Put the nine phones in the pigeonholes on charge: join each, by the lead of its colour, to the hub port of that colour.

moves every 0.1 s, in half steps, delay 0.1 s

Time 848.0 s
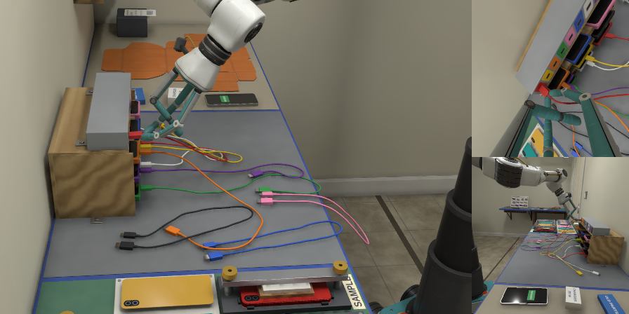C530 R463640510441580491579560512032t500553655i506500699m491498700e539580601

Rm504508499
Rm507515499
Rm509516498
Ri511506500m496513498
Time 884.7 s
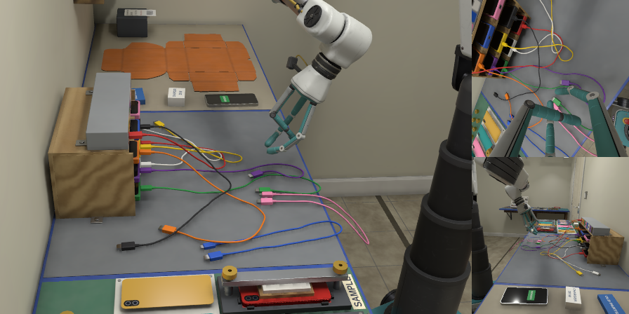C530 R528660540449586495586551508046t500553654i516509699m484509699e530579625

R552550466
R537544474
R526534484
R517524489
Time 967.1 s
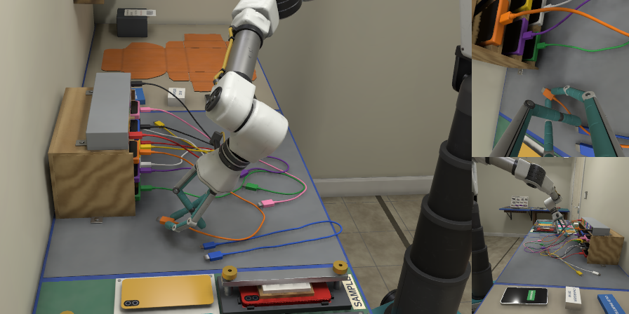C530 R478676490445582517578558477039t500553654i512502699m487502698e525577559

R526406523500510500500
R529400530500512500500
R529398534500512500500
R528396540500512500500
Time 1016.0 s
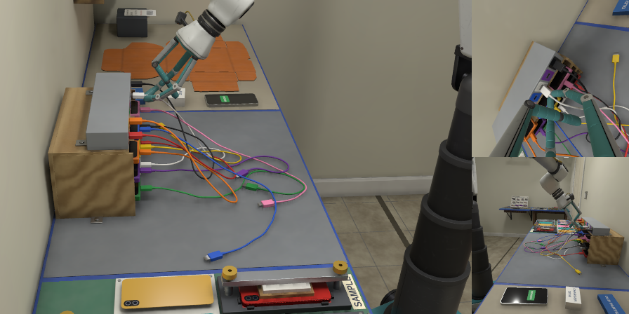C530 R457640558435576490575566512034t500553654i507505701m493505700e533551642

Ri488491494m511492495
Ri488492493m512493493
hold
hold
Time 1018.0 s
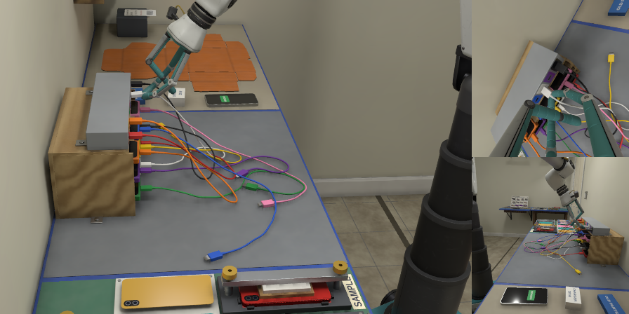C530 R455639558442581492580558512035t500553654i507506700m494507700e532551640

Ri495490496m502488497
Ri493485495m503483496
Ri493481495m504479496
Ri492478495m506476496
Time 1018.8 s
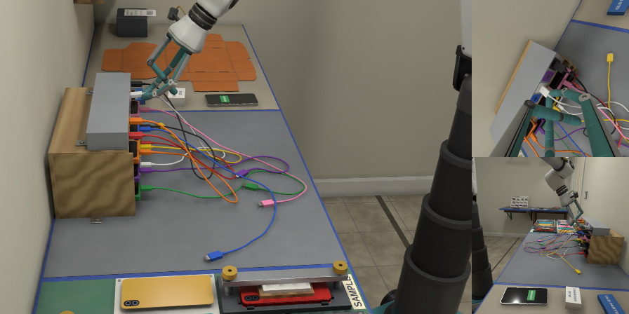C530 R456640558443581492581558512031t500553654i506500700m493501700e532551640

hold
hold
hold
hold
Ri512507500m488507500
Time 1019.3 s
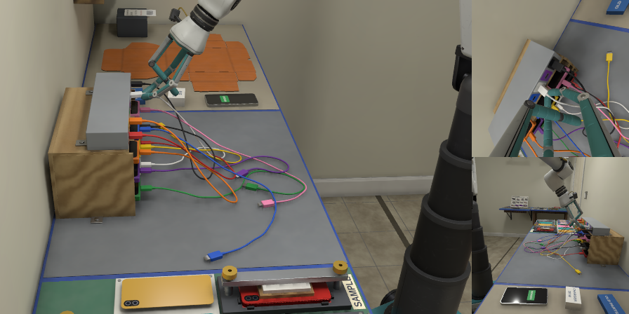C530 R457640558442581492581558512032t500553654i506497700m492497700e532551641

Ri509506498m491506498
Ri510505497m490505497
Ri508504500m490504499
Ri503504502m497503501
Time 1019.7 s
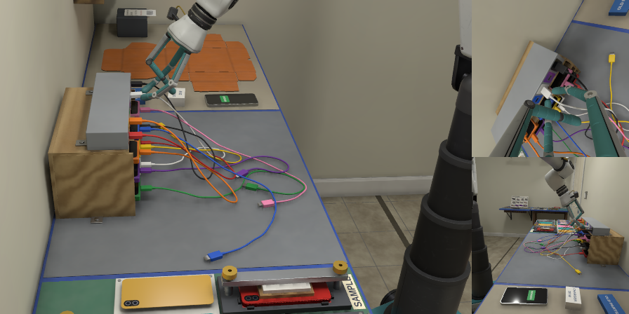C530 R455639558442581492580559511043t500553654i515503697m483503698e532551641

Ri499503502m503503502
Ri496502501m506502501
hold
Ri499501500m502501500
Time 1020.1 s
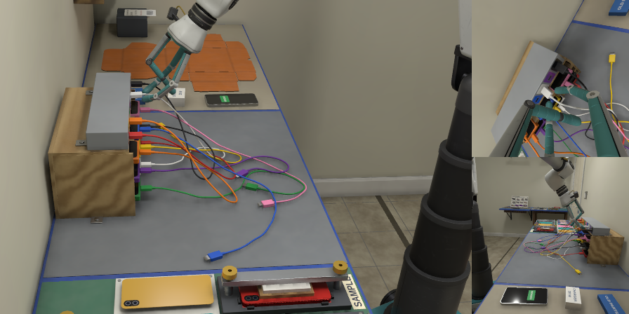C530 R455639558441581492580559511046t500553654i516508699m483508699e532551641

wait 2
R506492499
R510486501
R520476501
R535468505
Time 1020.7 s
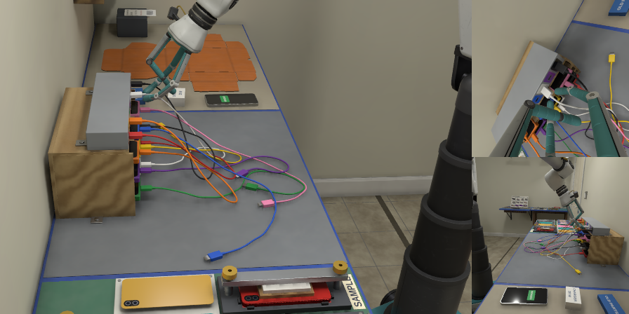C530 R455639558441581492580559511046t500553654i515508699m485509699e532551641

R563464513500506500500e521486531
R589464525500514500500e526482537
R596476536500526500500e523488533
R590490546500538500500
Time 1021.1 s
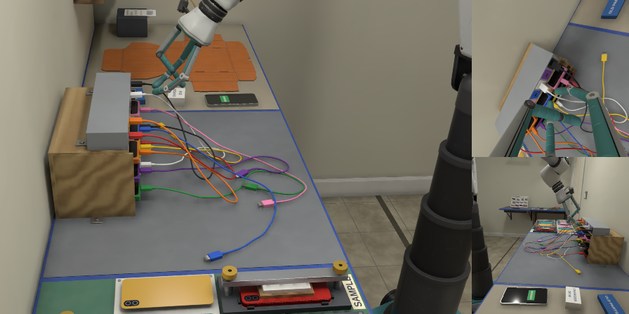C530 R462634560441581493580559510046t500553654i515508699m485509699e535549645

R574504552500546498500
R560512552500550498500
R552516553500552498500
R548518554502552500500
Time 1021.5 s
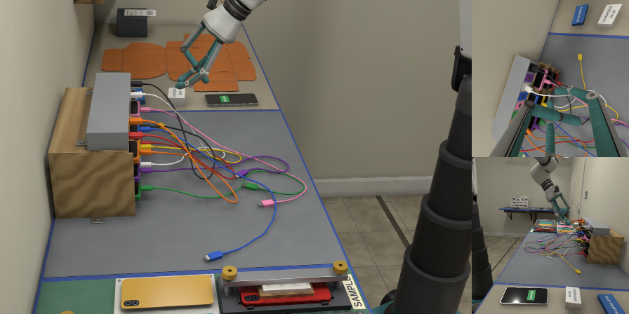C530 R474634567441581504580559493046t500553654i515508699m485509699e536549647

R548518554502552500500
R546518552502552500500
R546520552500552498500
R544520552500552498500
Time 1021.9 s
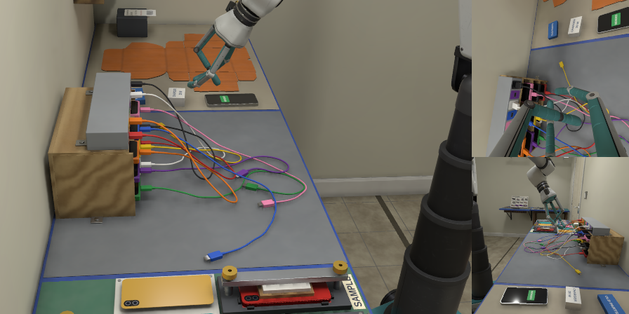C530 R481637577445581520576559472046t500553654i515508699m485509699e535550645

R544520554500552498500
R540522555500552500500
R532526552500552500500
R521534549500552500500e495510491
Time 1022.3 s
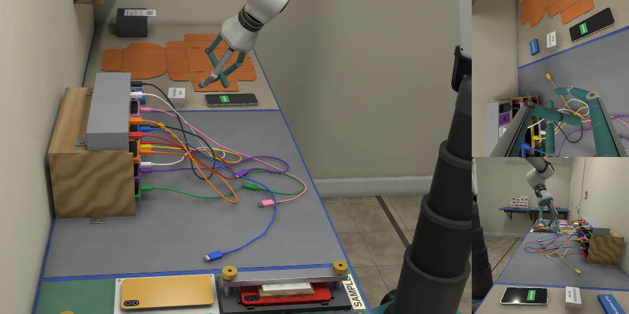C530 R488641586453582533566558452046t500553654i515508699m485509699e535552645

R496550543500548500500
R473562534500542500500
R449572522500534498500
R433574514500524498500
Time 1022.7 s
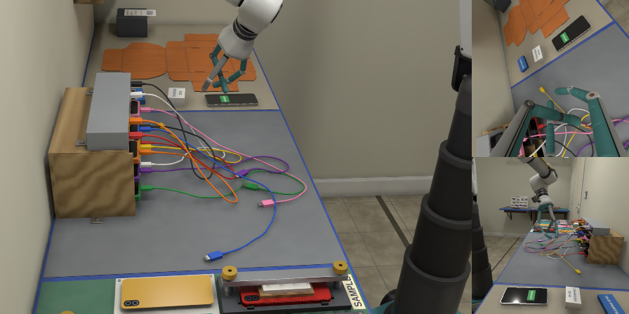C530 R490648593463582544552558437046t500553654i515508699m485509699e533554642

R424574505500518500500
R424574503500516500500
R428568503500514502500
R436560501500512502500
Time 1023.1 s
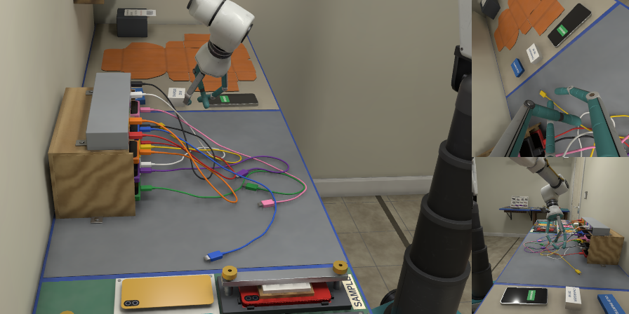C530 R478661596470582549543557431046t500553654i515508699m485509699e528560633

R448548502500508502500
R458538500498506500500
R470528500498506500500
R480520499
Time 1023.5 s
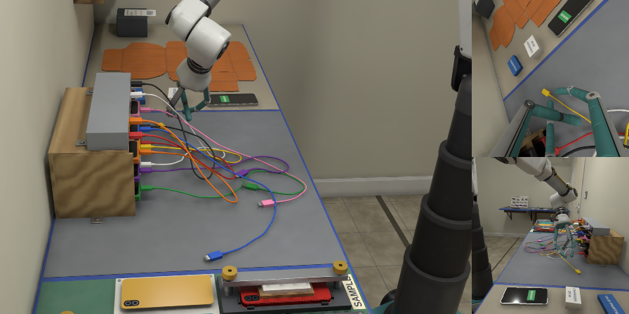C530 R470668596472582550540558429046t500553654i515508699m485509699e527563628

R488510500
R494504499
hold
hold
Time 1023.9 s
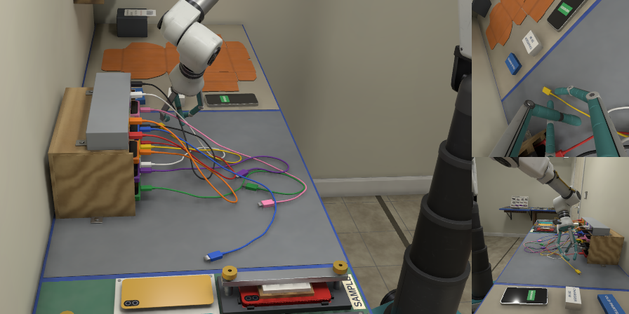C530 R467671596473582550539557428046t500553654i515508699m485509699e526565626

hold
R495504507500494500500
R484512514500488500500
R472522526500480500500
R464530534500474502500e506502513
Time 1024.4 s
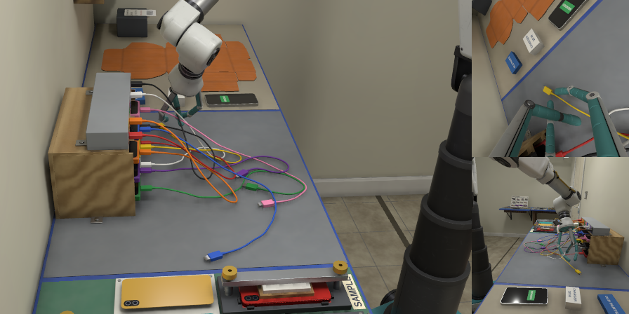C530 R466672597472582550540557428046t500553654i515508699m485509699e526565626

R466534531500476502500
R472536526500480502500
R482534515500486500500
R493532509
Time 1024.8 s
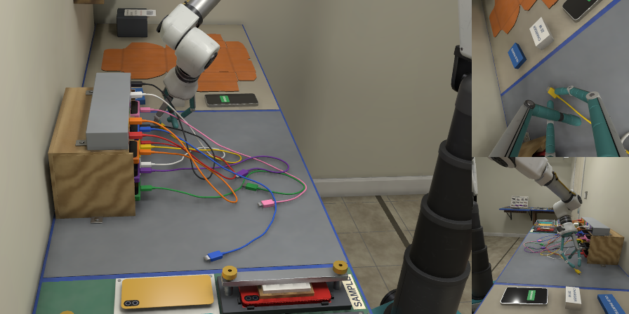C530 R460678602466582546549557434046t500553654i515508699m485509699e527566628

R498524502
R502520500
R502514500i499501500
R502510500
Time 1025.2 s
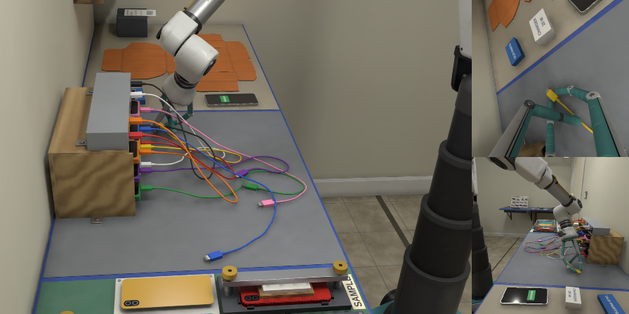C530 R459681602465582545551557436045t500553654i516507699m485507699e527567627

Ri499505502m499504502
R500508502i498508502m499507502
Ri497511503m498510504
Ri497514503m497512504
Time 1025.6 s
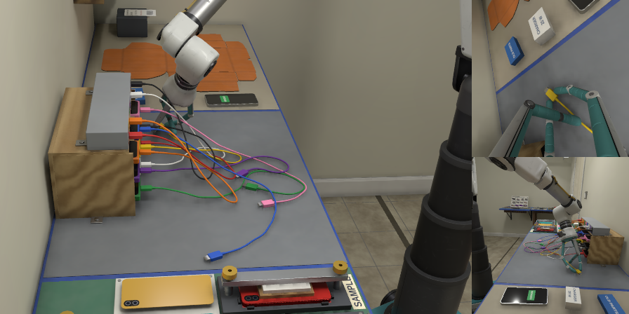C530 R459682602464582545551557436044t500553654i516506699m485506699e527568627

Ri496516503m497514504
hold
Ri487494497m512494497
Ri478488491m522487491
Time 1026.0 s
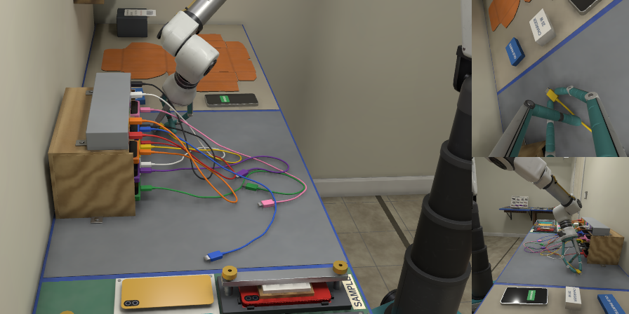C530 R459681602464582545550558436045t500553654i515508701m485509700e527568627

hold
Ri483498494m517498494
Rm517502496
Ri483502496
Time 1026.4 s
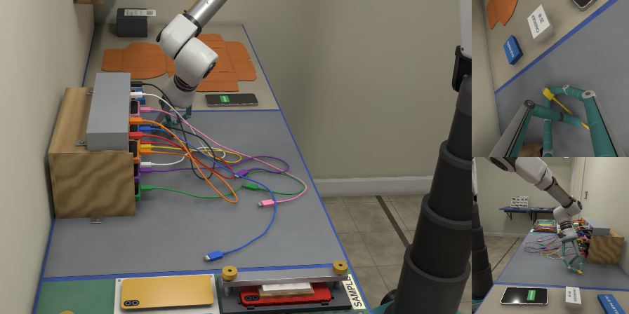C530 R459683602465582545551557436038t500553654i512499698m488500698e527568627

hold
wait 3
R504494501
R504486501500496500500
R507472503500494500500
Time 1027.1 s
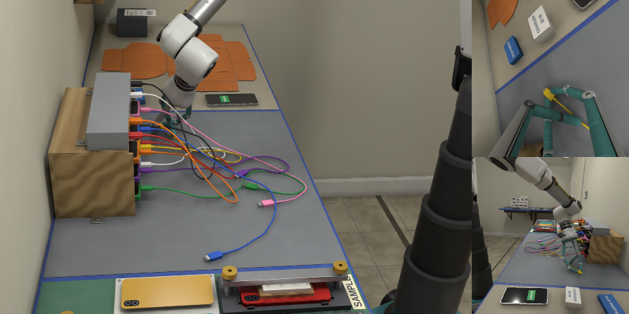C530 R458682602464582545551557436039t500553654i512500698m488500698e527568627

R506458501500488500500
R510440499500484500500
R514430498500478500500
R521420493500472500500
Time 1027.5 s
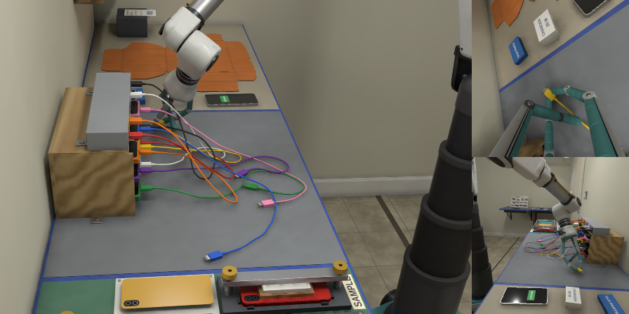C530 R459677602462582543555557439039t500553654i512502699m488503699e529564633

R527414490500466500500
R534408487500462500500
R540406484500458500500
R542404482500456502500
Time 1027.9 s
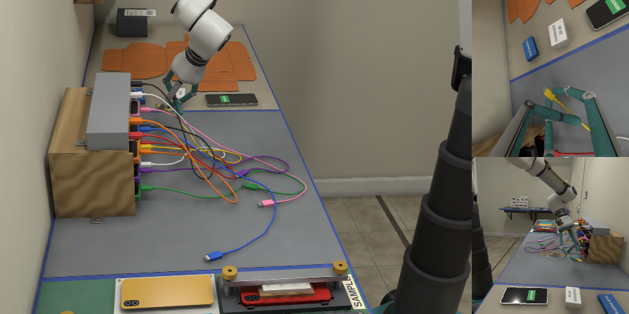C530 R462664600455582535564557449039t500553654i512502699m488503699e534557643

R543406479502452502500
R543412474500450502500
R542420468500450500500
R539432460500450500500
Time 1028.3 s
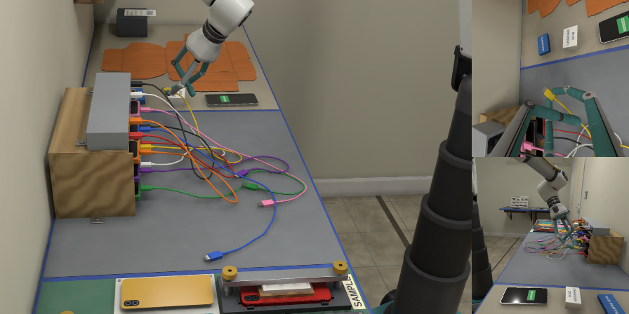C530 R467652597448582525573558464039t500553654i512502699m488503699e540553651

R536442454500448500500
R533452451500448500500
R533458447500448500500
R532462445500448500500
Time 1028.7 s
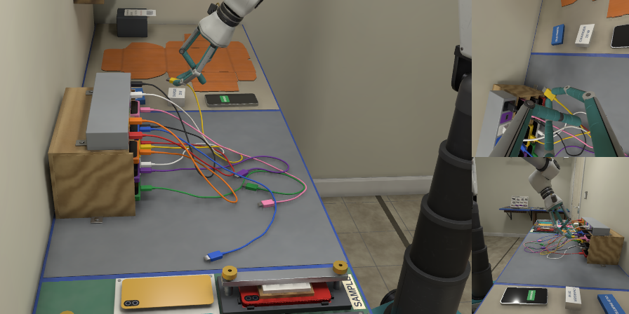C530 R471643590443582510580558485039t500553654i512502699m488503699e547550658

R530466443500448500500
R527468437500448500500
R525470434500448500500
R524472428500448500500
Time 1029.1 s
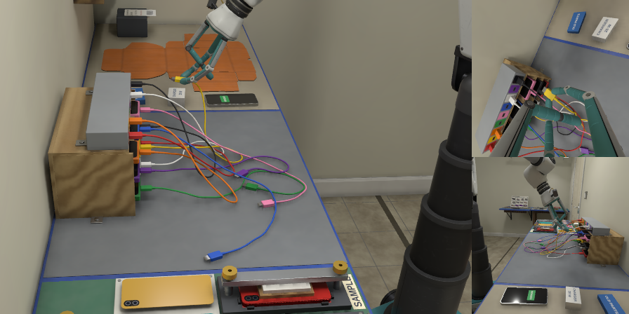C530 R476638579443582493581557510039t500553654i512502699m488503699e551549662

R519478422500450500500
R516484419500454500500e484496488
R512490415498460500500e477496481
R508494414498464500500e470496474
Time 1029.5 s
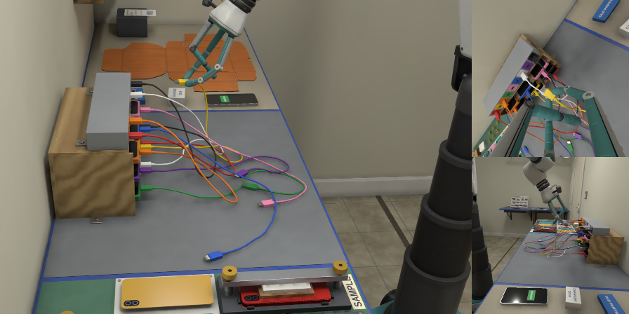C530 R478635569446582481577557528039t500553654i512502699m488503699e550549661

R506496414498466500500
R504498415500468500500
R504498415500468500500
R504498415500468500500
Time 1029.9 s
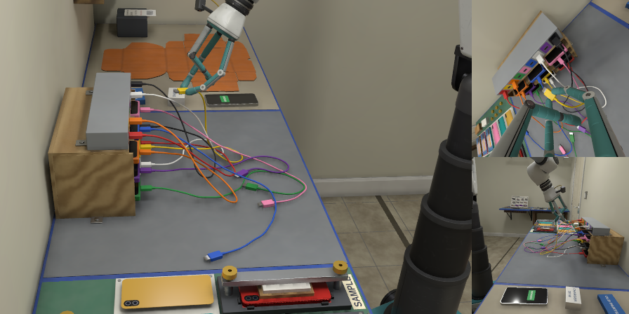C530 R479635554451582470570557543039t500553654i512502699m488503699e543549654

R504498417498468502500
R505498422498470502500
R504500431498474502500
R504498445500480500500
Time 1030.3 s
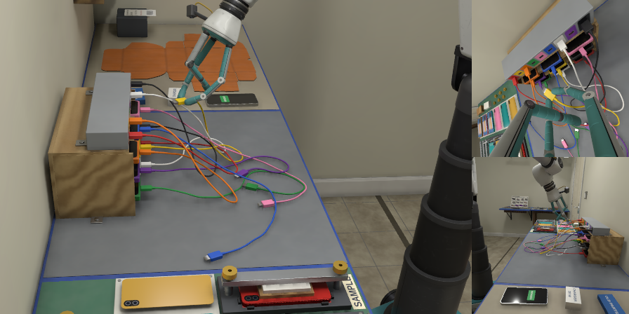C530 R479635541456582462562558553039t500553654i512502699m488503699e537550648

R504498455500484500500
R504498469
R503498479500492500500
hold
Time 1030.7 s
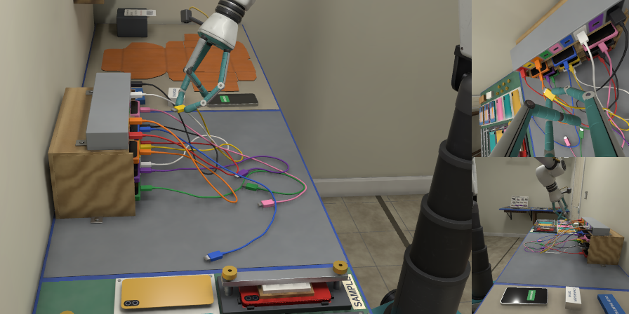C530 R479635535459582459558558558039t500553654i512502699m488504699e535550645

hold
hold
hold
hold
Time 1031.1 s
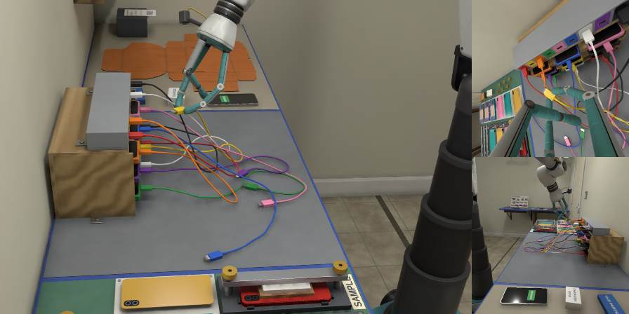C530 R479635533460582458557558559039t500553654i512502699m488504699e534550644

hold
R503498493500504500500
R500498488500508500500
R497500476500514500500
R493502469500520500500e474494459
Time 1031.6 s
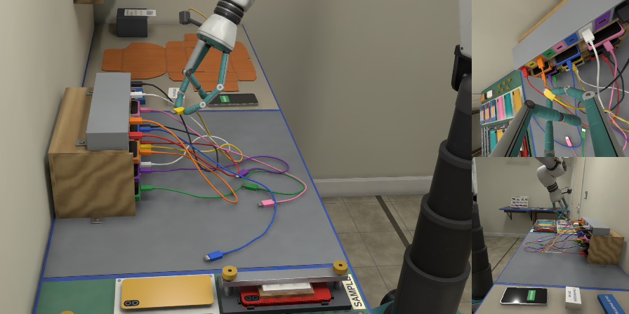C530 R479635533460582459558558558039t500553654i512502699m488504699e534550644

R490502459500526500500e468500448
R487502453500532502500e462498435
R483504450500536502500e461506429
R481506450500540502500
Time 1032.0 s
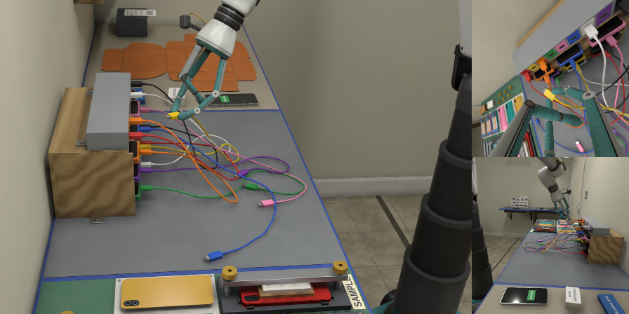C530 R476636526454582466566558548039t500553654i512502699m488504699e528550634

R479506457500544500500
R478508463500546500500
R475506467500546500500
R472506472500544498500
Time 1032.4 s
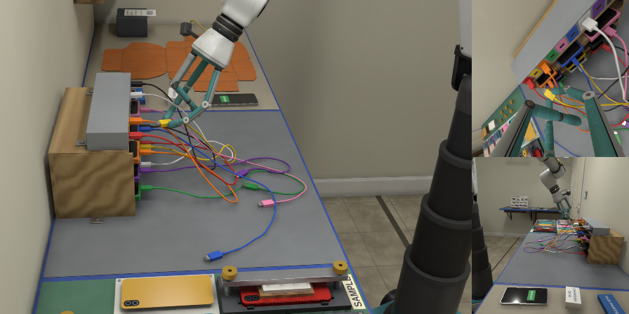C530 R472637522448582475574557534039t500553654i512502699m488504699e523551625

R469506478497540496500
R467502483495534495500
R468500489495528495500
R473498494495520495500
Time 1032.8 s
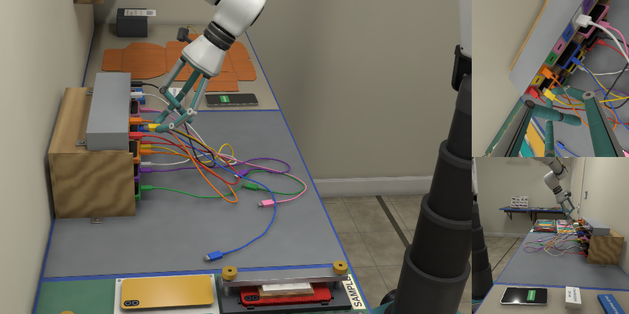C530 R467639519446583485581556517039t500553654i512502699m488504699e520553615

R479498495495514495500
R486496498
R493496497498506498500
R498496498
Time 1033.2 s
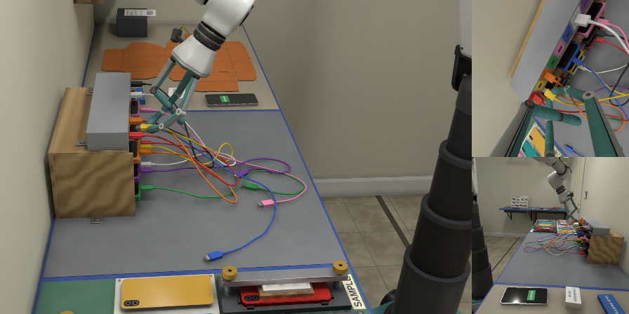C530 R463639519447584488584554510039t500553654i512502699m488504699e519554612

hold
hold
hold
R498498498499502494500
R494496499499504490500
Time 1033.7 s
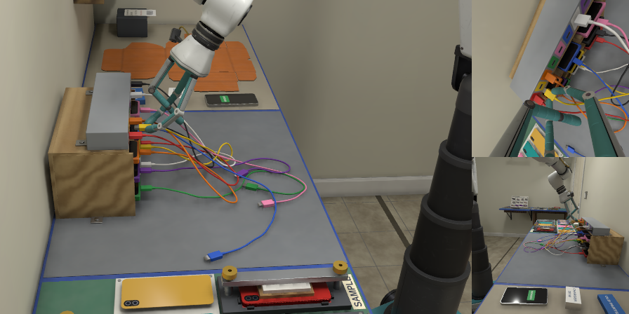C530 R463639518447584488584554509039t500553654i512502699m488504699e519554611

R490496497
R490496497
R492498497
R493496497
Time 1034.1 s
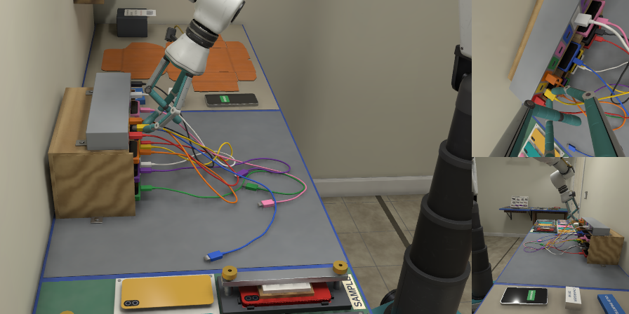C530 R462639518450586488586550507039t500553654i512502699m488504699e519554611

R495498497
R497496496
R495498497
R496496499
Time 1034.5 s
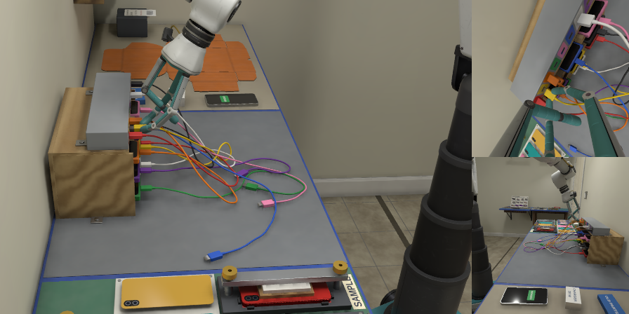C530 R460639518451586488586550507039t500553654i512502699m488504699e519554610

R494496499
R492496497
R490496497
R490496497
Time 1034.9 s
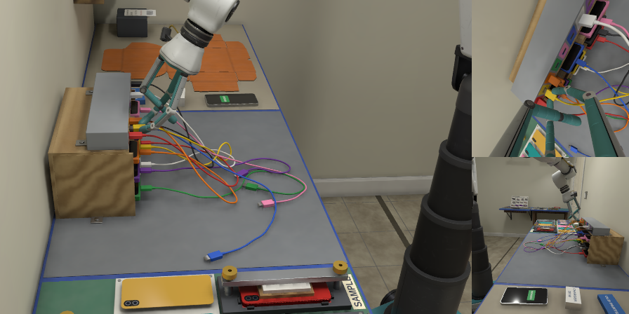C530 R460639518451586488586550507040t500553654i513503699m489506700e519554610

R492496497
hold
hold
Ri487495496m511492496
